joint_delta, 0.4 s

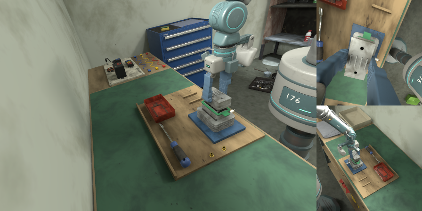R joints 15 26 119 0 35 -99, 475 -116 985, 0 0 -100, -99 10 0, 51. Torso joints 243. Base. Camera 862 238 1317, -29 -77 -57, -87 46 -16

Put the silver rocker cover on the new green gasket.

R499507501496494504488 B500500500
